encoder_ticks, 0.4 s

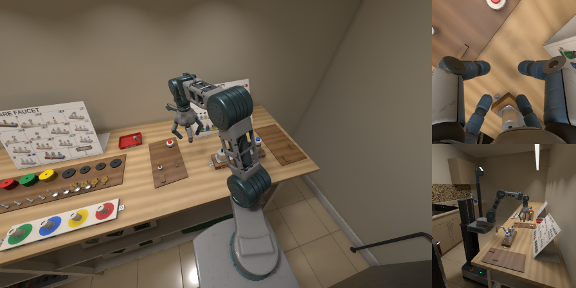R joints 12 -34 19 88 0 73 110, 600 122 149, 1 0 -100, 4 -100 0, 66, tips 0 -43 158, 43 0 157, 0 43 157, -42 0 157. Torso joints 571. Base. Head -16 47. Camera 17 142 683, 65 -19 -73, -28 -96 0
2179,1660,2267,3044,2054,2875,3299,66,0,-43,158,43,0,157,0,43,157,-42,0,157,571,0,0,2048,1866,2584

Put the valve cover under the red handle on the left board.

2281,1622,2093,3257,2055,2842,3523,67,0,-43,158,44,0,157,0,43,157,-44,0,157,571,0,0,2048,1867,2583
